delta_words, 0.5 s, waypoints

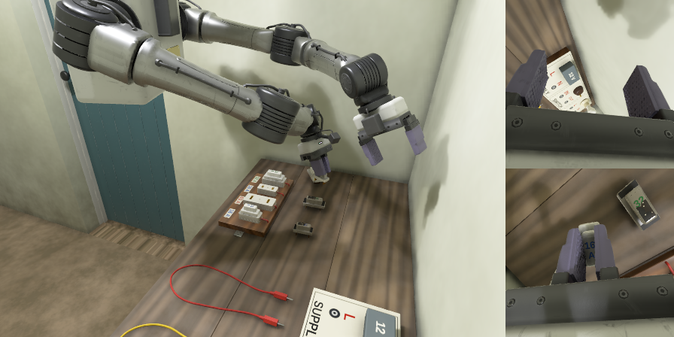R 215 473 853, 32 88 -35, -75 1 -66, 14. L 297 283 585, 42 82 -38, 56 -56 -60, 86. Base. Camera 570, 0 48 88, 100 1 0

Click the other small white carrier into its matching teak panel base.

R left 175 up 32 away 2 ccw 23 close 13 L right 0 B500500500
